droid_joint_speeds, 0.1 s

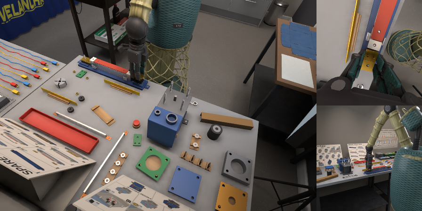R joints 157 -7 -13 131 23 -31 95, 546 -291 74, 0 0 -100, -82 57 0, 32. Torso joints 550. Base. Camera 1212 -364 668, -60 18 -78, 19 98 8

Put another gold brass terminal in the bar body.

[-0.06, 0.01, 0.01, 0.00, 0.01, 0.05, 0.00, 1.00, 0.001, 0.000, 0.000, 0.00]
